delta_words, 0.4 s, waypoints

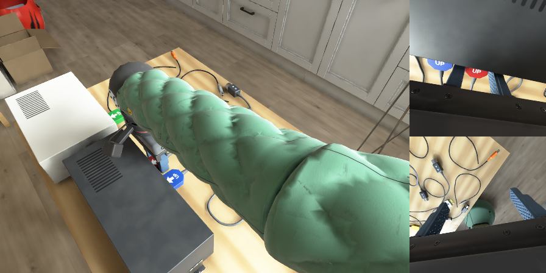R -84 280 778, 0 100 0, 9 0 100, 110. L -115 499 361, 2 100 2, -66 0 76, 39. Camera 556, -1 76 65, 100 2 0

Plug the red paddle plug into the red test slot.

R left 3 down 1 near 3 L right 1 down 1 tipnear 1 close 38
